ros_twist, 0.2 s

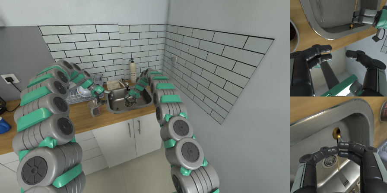R 808 -50 161, 6 53 -85, 19 83 53, 0, tips 0 -8 129, 12 6 131, -12 5 131. L 733 94 272, -1 -52 -85, -5 -85 52, 30, tips 0 25 130, 12 -23 131, -12 -23 131. Camera 35 -20 797, 78 -19 -60, -23 -97 0

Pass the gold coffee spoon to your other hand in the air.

right_twist: {linear: {x: -0.108, y: 0.102, z: 0.181}, angular: {x: 0.54, y: -0.15, z: 0.34}}
right_gripper: {position: 0.001}
right_thumb: {thumb_x: 0.000, thumb_y: 0.000, thumb_z: 0.000}
right_index: {index_x: 0.000, index_y: 0.000, index_z: 0.000}
right_middle: {middle_x: 0.000, middle_y: 0.000, middle_z: 0.000}
left_twist: {linear: {x: 0.150, y: -0.100, z: 0.039}, angular: {x: -0.60, y: 0.08, z: 0.08}}
left_gripper: {position: 0.030}
left_thumb: {thumb_x: 0.000, thumb_y: 0.000, thumb_z: 0.000}
left_index: {index_x: 0.000, index_y: 0.000, index_z: 0.000}
left_middle: {middle_x: 0.000, middle_y: 0.000, middle_z: 0.000}
